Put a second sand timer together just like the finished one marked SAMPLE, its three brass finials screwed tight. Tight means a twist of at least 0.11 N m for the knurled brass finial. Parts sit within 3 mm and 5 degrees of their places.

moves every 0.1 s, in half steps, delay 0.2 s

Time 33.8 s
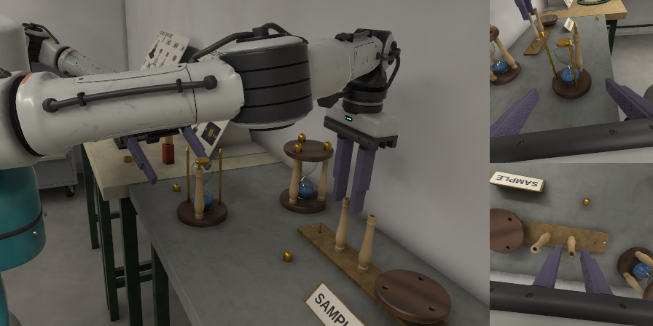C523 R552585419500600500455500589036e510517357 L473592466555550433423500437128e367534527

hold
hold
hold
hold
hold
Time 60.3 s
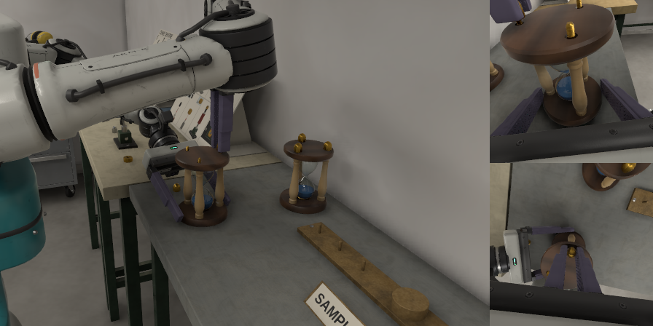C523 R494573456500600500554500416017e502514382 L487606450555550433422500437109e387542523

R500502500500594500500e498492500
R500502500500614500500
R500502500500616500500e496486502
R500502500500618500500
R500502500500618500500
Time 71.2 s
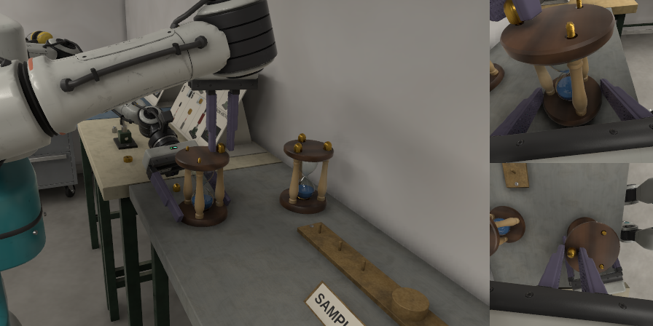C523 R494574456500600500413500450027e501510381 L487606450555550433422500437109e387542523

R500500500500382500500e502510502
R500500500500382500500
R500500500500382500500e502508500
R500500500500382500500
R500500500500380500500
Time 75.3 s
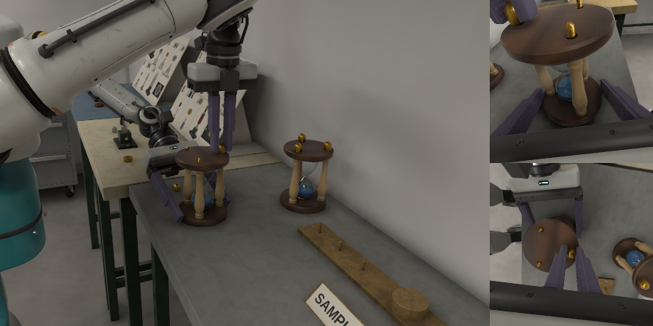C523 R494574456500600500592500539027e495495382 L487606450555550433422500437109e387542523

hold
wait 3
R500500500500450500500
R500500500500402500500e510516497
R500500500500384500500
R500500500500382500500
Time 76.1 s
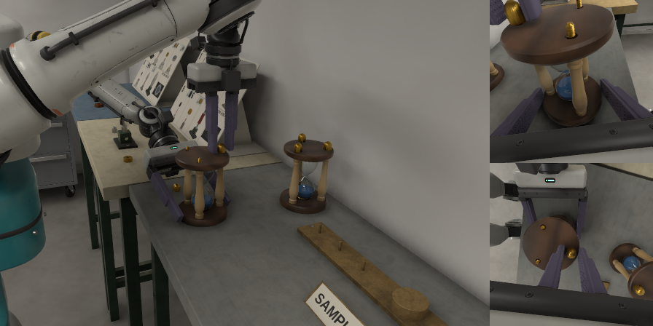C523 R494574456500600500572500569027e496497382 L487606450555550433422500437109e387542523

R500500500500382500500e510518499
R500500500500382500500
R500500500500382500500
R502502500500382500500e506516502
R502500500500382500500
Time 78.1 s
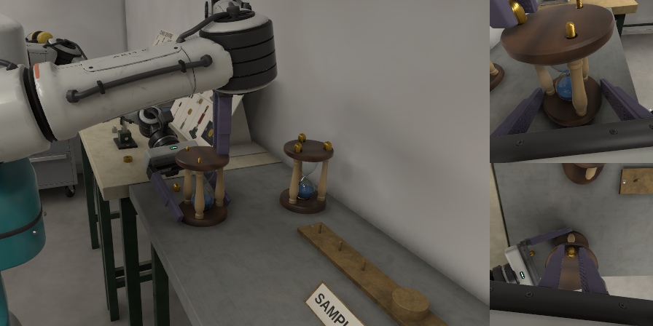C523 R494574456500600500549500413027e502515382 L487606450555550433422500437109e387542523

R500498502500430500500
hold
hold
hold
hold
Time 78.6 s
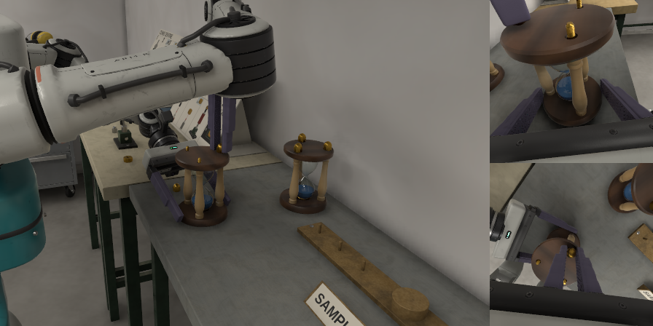C523 R494574456500600500586500450017e502516382 L487606450555550433422500437109e387542523

R500502500500508500500
R500502500500548500500
R500502500500594500500e500492496
R500502500500614500500
R498502500500618500500
R498502500500618500500e498488496
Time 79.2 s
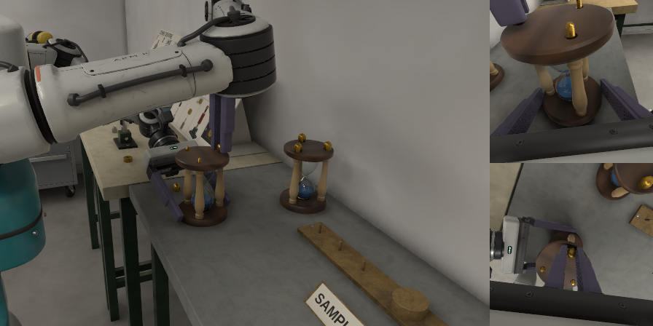C523 R494574456500600500554500416017e502514382 L487606450555550433422500437109e387542523

R498502500500618500500
R498502500500618500500
R500502500500618500500e496484500
R500502500500618500500
R500502502500618500500
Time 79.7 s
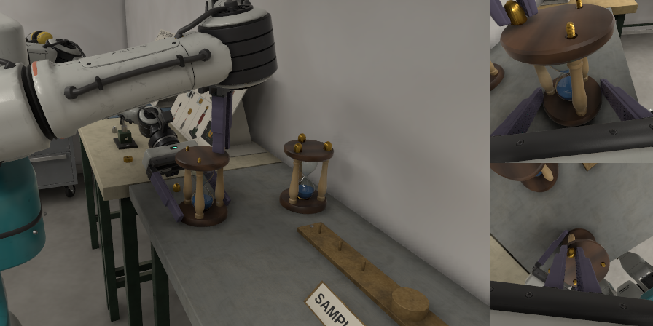C523 R494574456500600500448500414017e502511381 L487606450555550433422500437109e387542523

R500502502500618500500e496488500
R500502502500618500500
R500502502500618500500
R500502500500618500500e494480502
R500502500500618500500
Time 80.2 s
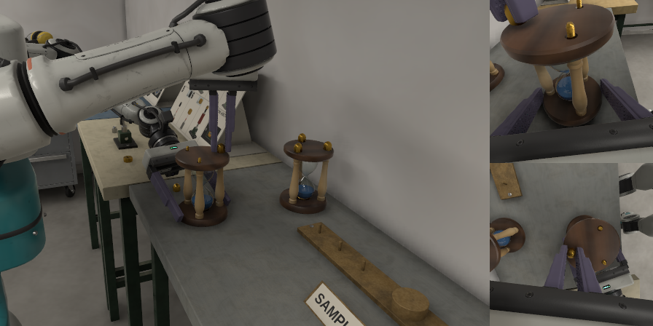C523 R494574456500600500400500509017e501508381 L487606450555550433423500437109e387543523

R500502500500618500500
R500502500500618500500e494484500
R502502500500618500500
R502502500500618500500e490480503
R502502500500618500500
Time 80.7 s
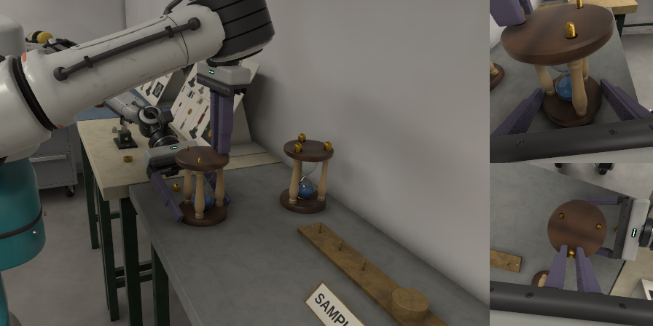C523 R494574456500600500464500593017e499503381 L487606450555550433423500437109e387542523

R502502500500618500500
R502502500500618500500e488478503
R500502500500618500500
R500502500500610500510
R500502500500570500500
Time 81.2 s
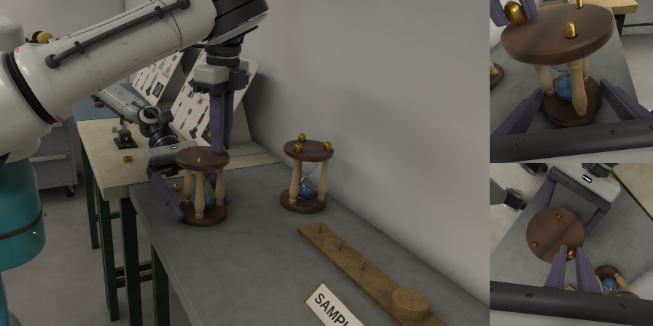C523 R494574456500600500568500574017e496497381 L487606450555550433422500437109e387542523

R500502498500526500500
hold
R502498500500500500500
R500498502
hold
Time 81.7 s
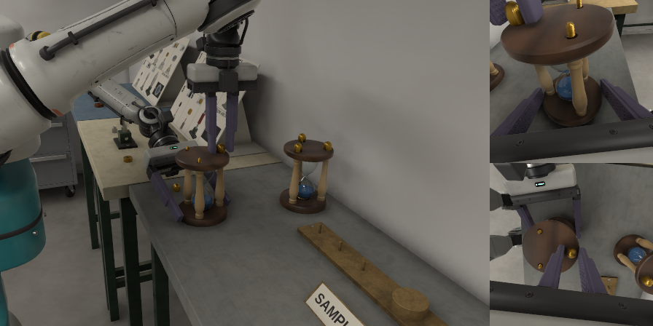C523 R494574456500600500592500539027e495496381 L487606450555550433422500437109e387542523

hold
hold
R500500500500450500500e504504500
R500500500500402500500
R500500498500386500500
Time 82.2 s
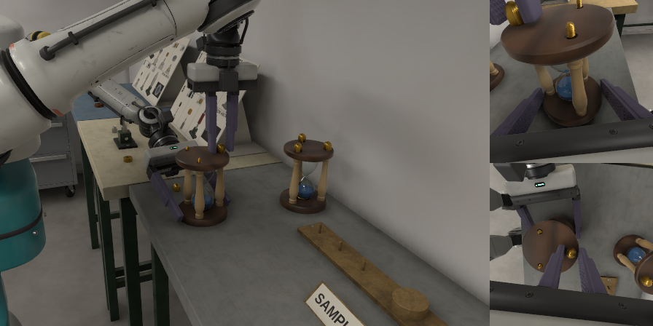C523 R494574456500600500586500552027e496497382 L487606450555550433422500437109e387542523

R500500500500384500500e510520499
R500500500500382500500
R500500500500382500500e508518500
R500502498498384500500
R500500500500384500500
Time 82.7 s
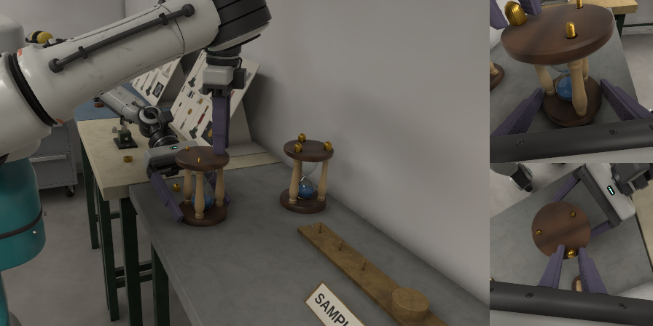C523 R494574456500600500493500600027e499502381 L487606450555550433422500437109e387542523

R500500500500384500500e506516500
R500500500500384500500
R500500500500382500500e504512502
R500500500500382500500
R500500500500384498500
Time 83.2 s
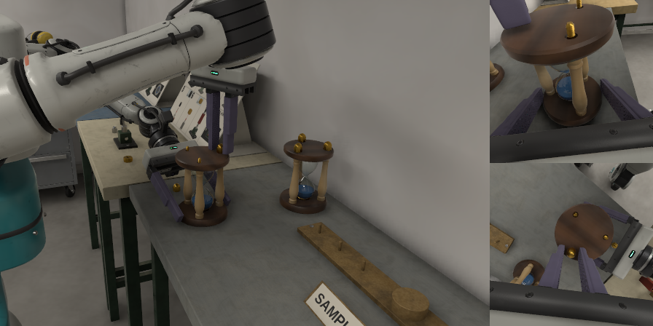C523 R494574456499600500408499539027e501507381 L487606450555550433422500437109e387542523

R500502500500384500500e504514502
R500500500500384500500
R500500500500384500500
R500500500500382500500e502510502
R500500500500382500500
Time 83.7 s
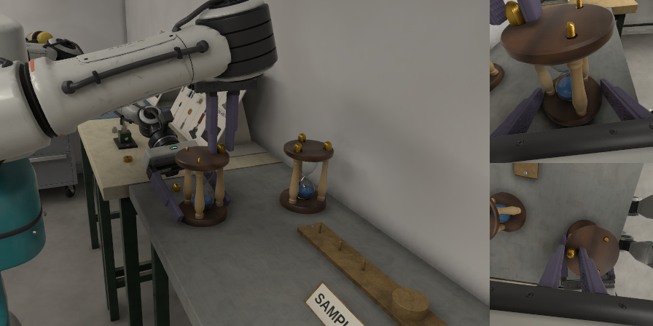C523 R494574456500600500424500435027e502511381 L487606450555550433422500437109e387542523

R500500500500384498500
R500502500500384498500e502510502
R498500500500382500500
R500500500500382500500e502510498
R500500500500384500500
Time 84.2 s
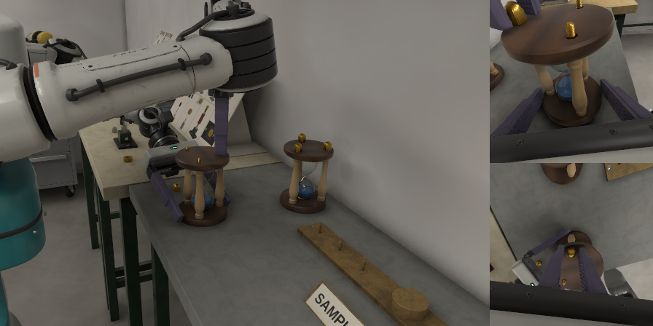C523 R494574456500600500524500403027e502514382 L487606450555550433422500437109e387542523

R500500500500392500473e500504504
R500500500500432500500
hold
hold
R500500500500500500500
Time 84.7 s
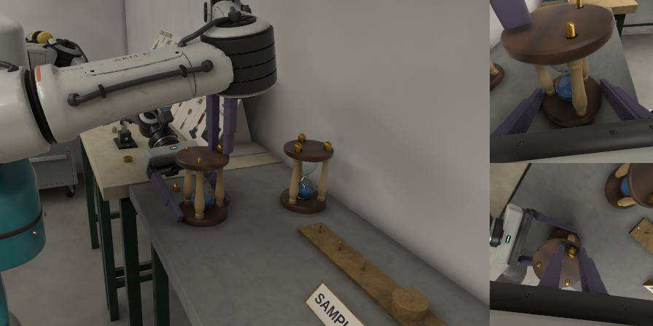C523 R494574456500600500583500445027e503515382 L487606450555550433422500437109e387542523

hold
R500500500500508500500
R500500500500548500500
R500500500500590500500
R500500500500608500500e498490500
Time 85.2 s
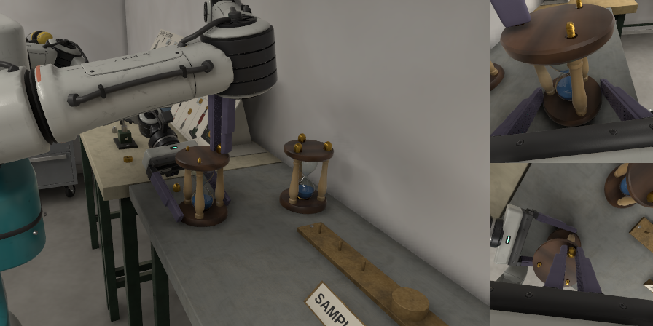C523 R494574456500600500574500433017e503515382 L487606450555550433422500437109e387542523

R500500500500612500500
R500500500500612500500e498488498
R500500500500612500500
R500500500500612500500e498488498
R500500500500614500500
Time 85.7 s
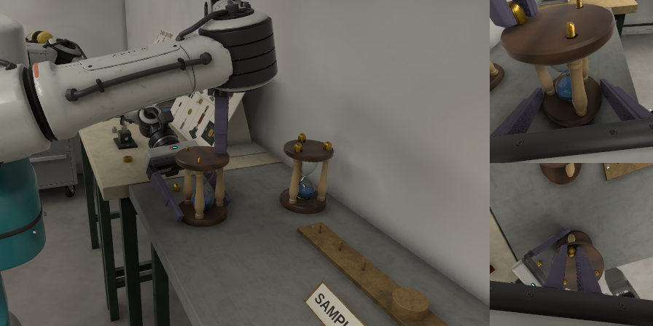C523 R494574456500600500479500402017e502513382 L487606450555550433422500437109e387542523

R500500500500614500500e496486498
R500500500500612500500
R500500500500612500500
R500500500500612500500e496484498
R500500500500612500500
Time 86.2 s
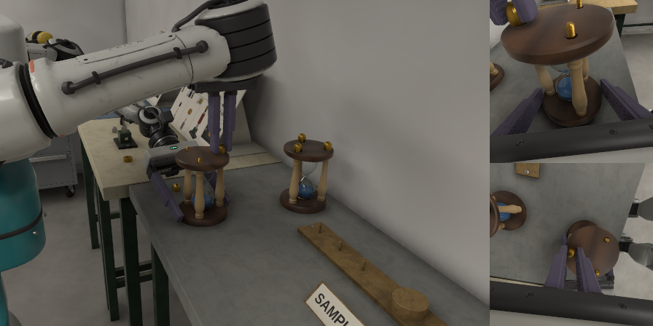C523 R494574456500600500404500471017e501510381 L487606450555550433422500437109e387542523

R500500500500612500500
R500500500500612500500e494482500
R500500500500612500500
R500500500500614500500
R500500500500614500500e494484502
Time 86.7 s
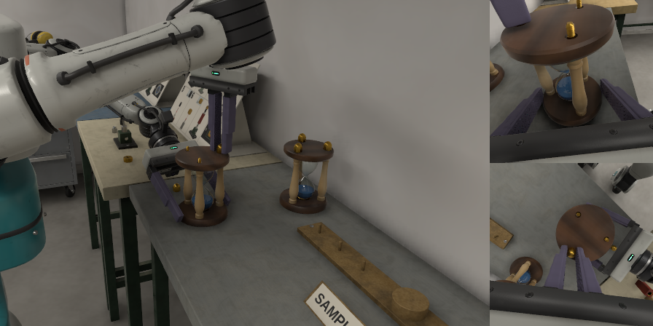C523 R494574456500600500428500569017e500505381 L487606450555550433422500437109e387542523

R500500500500612500500
R500500500500612500500e490478501
R500500500500612500500
R500500500500614500500
R500500500500614500500e490480503
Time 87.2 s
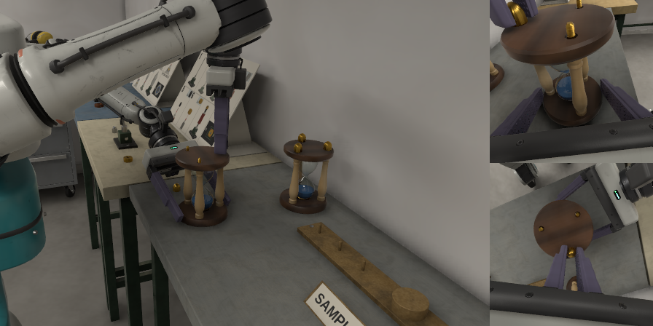C523 R494574456500600500525500597017e498501381 L487606450554550433422500437109e387543523

R500500500500608500500
R500500500500584500500
R500500500500556500500
R500500500500532500500
R500500500500518500500
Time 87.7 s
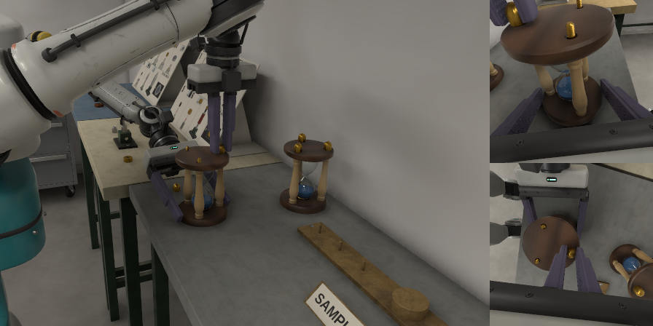C523 R494574456500600500589500546017e496497382 L487606450554550433422500437109e387543523

hold
hold
R502500500500500500515
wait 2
R500500500
hold
